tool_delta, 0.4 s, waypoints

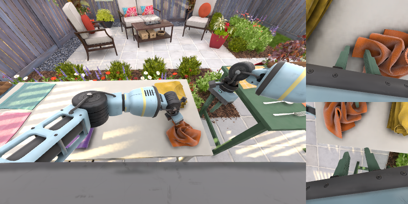R 297 443 320, -24 96 -14, -34 5 94, 36. L 133 565 306, 24 97 7, 44 -5 -90, 35. Base. Head 0 52. Camera 1362, 0 78 62, 100 0 0

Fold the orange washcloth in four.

R500500500 L499507502500500500489 E501500
